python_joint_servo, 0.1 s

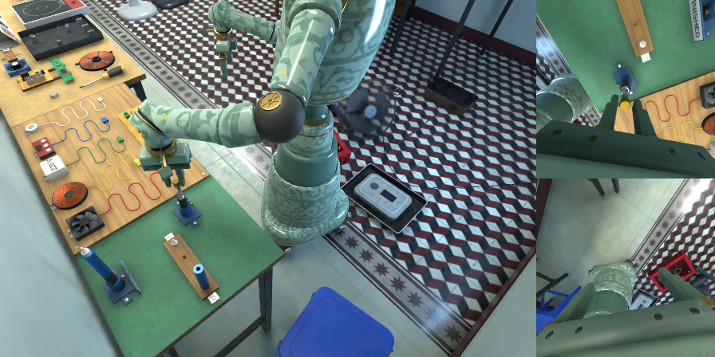R joints 4 -3 -3 108 51 -141 57, 355 -208 873, 0 0 -100, 0 -100 0, 110. L joints 32 75 -47 98 101 -90 144, 375 475 956, 0 0 -100, 99 15 0, 25. Torso joints 443. Base. Camera 88 982 1625, 5 -62 -78, -100 -8 0
right.servo_j([0.072, -0.059, -0.061, 1.886, 0.892, -2.459, 0.995])
right.gripper.move(0.110)
left.servo_j([0.562, 1.312, -0.825, 1.702, 1.763, -1.566, 2.512])
left.gripper.move(0.025)
torso.move(0.443)
base.move(0.000, 0.000, 0.000)

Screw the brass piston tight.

left.servo_j([0.563, 1.312, -0.826, 1.702, 1.763, -1.566, 2.528])
